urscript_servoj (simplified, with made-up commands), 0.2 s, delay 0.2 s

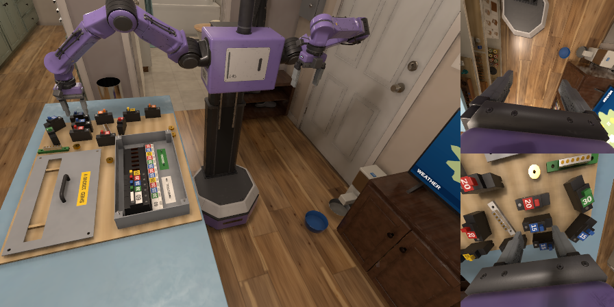R joints 154 46 -90 90 51 -59 81, 57 -729 937, 1 0 -100, 0 -100 0, 58. L joints 148 65 67 137 -14 -116 108, 301 197 1134, 0 0 -100, 0 100 0, 94. Torso joints 764. Base. Camera 1115 -430 1562, -70 28 -66, 30 95 9
right: servoj([2.6798, 0.7974, -1.5643, 1.5711, 0.8958, -1.0216, 1.4199])
right: rq_move(96)
left: servoj([2.5789, 1.1393, 1.1744, 2.3928, -0.2360, -2.0281, 1.8764])
left: rq_move(0)
set_torso([0.764])
set_base([0.000, 0.000, 0.0000])

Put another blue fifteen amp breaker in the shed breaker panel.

right: servoj([2.6733, 0.8267, -1.5482, 1.5659, 0.8937, -0.9881, 1.4025])
set_base([0.000, 0.000, -0.0003])
